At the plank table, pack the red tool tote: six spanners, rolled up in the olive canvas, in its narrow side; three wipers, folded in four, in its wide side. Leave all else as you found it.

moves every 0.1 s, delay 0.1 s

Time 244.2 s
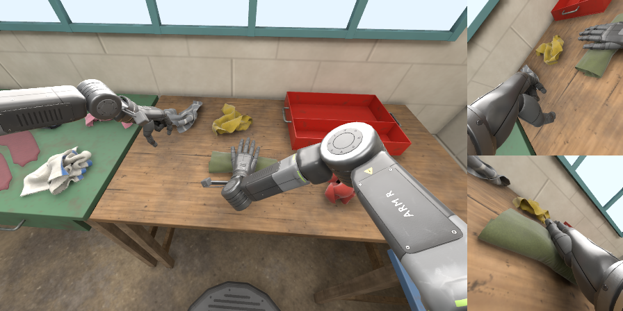C549 R508649366510586551517448584029t555604574i527643597m504653602r482644598l461621588e557568308 L441611367500600500448500415031t515485624i515421625m506457575r490460566l478461560e382539288 E504546

R499504487
R499503486
R499502486t501499500
R498502486
R498500488t499500500
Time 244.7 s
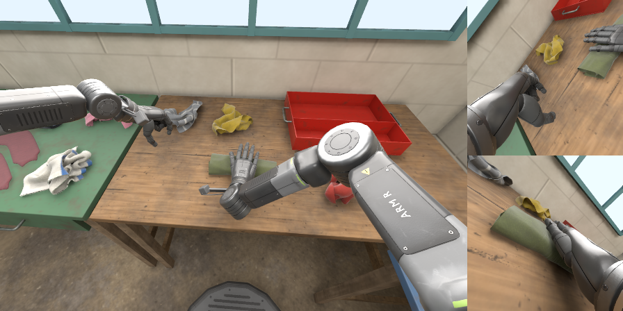C549 R507651360510586550517449584030t556604574i527643597m504653602r482644598l461621588e556568308 L442611367500600500448500415031t515485624i515421625m506457575r490460566l478461560e382539288 E504546

R499500490
R500500493l499502496
Rl499503496
Rl499500498
Rl500500498
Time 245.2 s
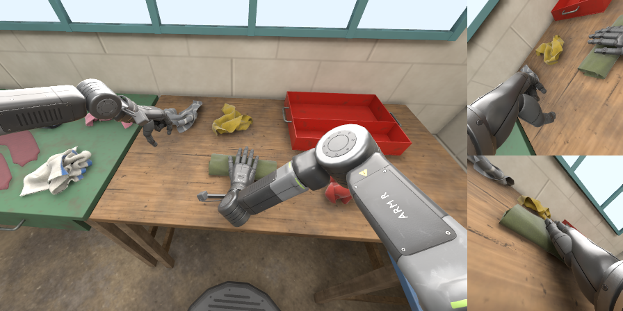C549 R507651356510586551516448584030t555604574i527643597m504653602r482644598l460622587e555569308 L441610367500600500448500415031t515485624i515421625m506457575r490460566l478461560e382539288 E504546

Rl500501497
Rl500501496
R500499498l499502495
R500499497l499502495
R500500495l500500501
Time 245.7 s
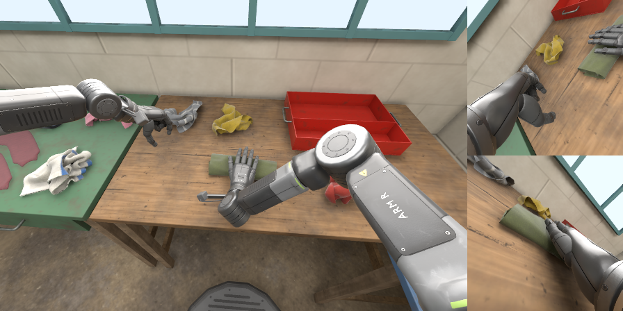C549 R507651356510586550516448584030t555604574i527643597m504653602r482644598l460622585e555569308 L441611367500600500448500415031t515485624i515421625m506457575r490460566l478461560e382539288 E504546

R500501492l500499502
R499501489l501498503
R498501488l500500501
R498501487
R498500485
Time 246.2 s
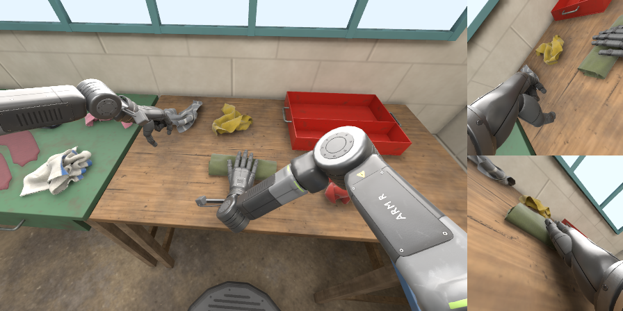C549 R506652352510586551517448584030t555604574i527643597m504653602r482644598l460622585e554570308 L442611367500600500448500415031t515485624i515421625m506457575r490460566l478461560e382539288 E504546

R498500484
R498500484
R498501484
R497501483i499498503
R497501483i499497503r500499502
